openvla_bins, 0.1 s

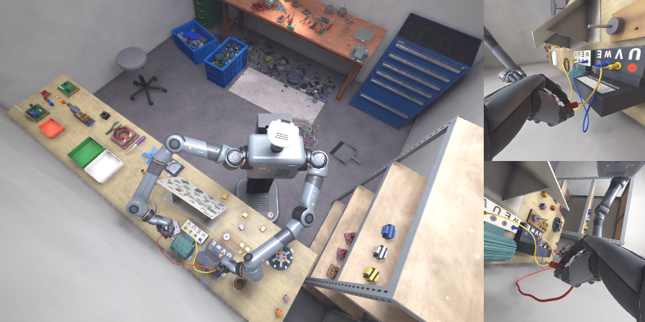R -373 378 1119, 12 97 21, 96 -17 20, 0, tips 25 40 123, 25 62 123, 6 40 64, -13 38 60. L -122 566 1155, -67 67 33, 57 74 -36, 0, tips 24 -40 123, 25 -63 124, 6 -40 65, -13 -38 60. Base. Camera 1517, 2 -43 -90

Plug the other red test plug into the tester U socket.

130 136 145 129 125 121 0 128 128 128 128 128 128 128 128 128 128 128 128 131 126 137 127 129 130 0 128 128 128 128 128 128 128 128 128 128 128 128 128 128 128
